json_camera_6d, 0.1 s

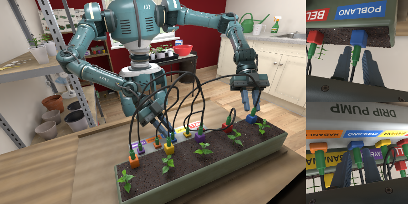R 57 109 508, 65 75 -13, 64 -45 62, 20. L 344 19 494, -8 95 -32, 98 2 -19, 20. Base. Camera 440, -9 -86 -51
{"right": {"position": [0.057, 0.109, 0.508], "rotation": [-0.410, 0.486, 0.772, 0.638, -0.451, 0.624], "gripper": 0.020}, "left": {"position": [0.344, 0.019, 0.494], "rotation": [0.175, 0.325, 0.929, 0.982, 0.016, -0.190], "gripper": 0.020}, "base": [0.000, 0.000, 0.000]}

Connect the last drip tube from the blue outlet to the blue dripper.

{"right": {"position": [0.041, 0.095, 0.516], "rotation": [-0.410, 0.487, 0.771, 0.638, -0.451, 0.624], "gripper": 0.020}, "left": {"position": [0.348, -0.005, 0.509], "rotation": [0.175, 0.326, 0.929, 0.982, 0.016, -0.190], "gripper": 0.020}, "base": [0.000, 0.000, 0.000]}
